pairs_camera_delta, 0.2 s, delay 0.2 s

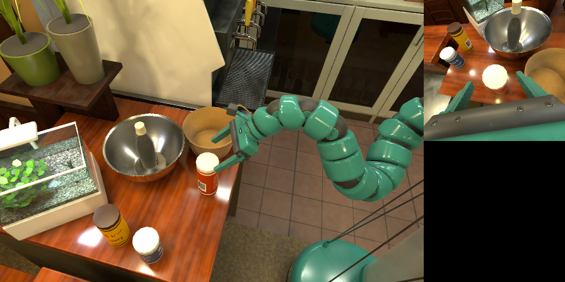R 16 35 803, -71 49 51, -7 -77 64, 93. Camera 824, 0 -64 -77

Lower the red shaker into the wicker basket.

position x=+4 y=+5 z=+2 rotation rx=+0.0 ry=+0.8 rz=-0.7
